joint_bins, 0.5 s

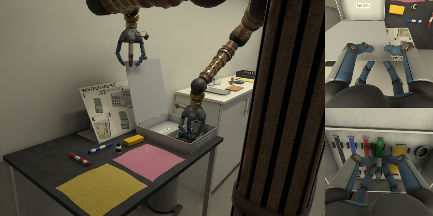R joints 63 78 -146 126 35 -57 -140, 378 -287 30, 7 1 -100, -68 -73 -5, 21, tips 0 -20 177, 22 2 178, 2 20 178, -19 -2 178. L joints -2 86 -85 65 84 -93 22, 733 -179 393, 0 0 -100, -71 70 0, 50, tips 0 35 179, 34 0 179, 0 -35 179, -35 0 179. Torso joints 530. Base. Camera -204 799 560, 56 -78 -30, -80 -60 6

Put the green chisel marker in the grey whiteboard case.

122 130 130 120 148 133 119 26 128 122 131 135 134 131 133 137 133 121 122 131 128 128 128 128 128 128 128 65 128 128 128 128 128 128 128 128 128 128 128 128 128 128 128 128
